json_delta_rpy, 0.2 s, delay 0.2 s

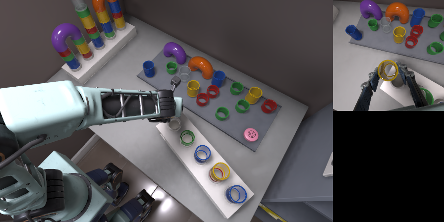R 487 -71 146, 38 21 -90, 48 -88 0, 53. Base. Camera 223 -290 827, 32 29 -90, 60 -80 -5

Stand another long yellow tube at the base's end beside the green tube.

{"arm": {"position": {"x": -12.2, "y": -14.8, "z": 0.3}, "grip": 0.34}}
